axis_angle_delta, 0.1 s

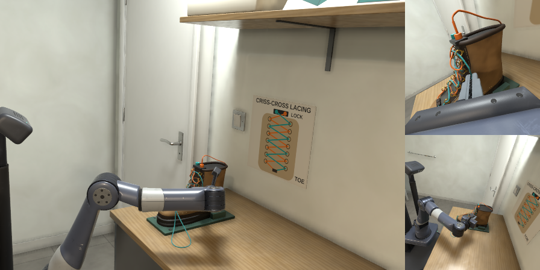R 583 -65 137, 42 87 -24, 90 -43 1, 3. Base. Camera -205 -1167 642, 56 80 -21, 83 -56 6

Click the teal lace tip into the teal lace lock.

position: 0.1 -1.2 0.7; rotation: -0.86 -0.45 -0.22 19.1; gripper: 0.0
base: 0.0 0.0 0.0
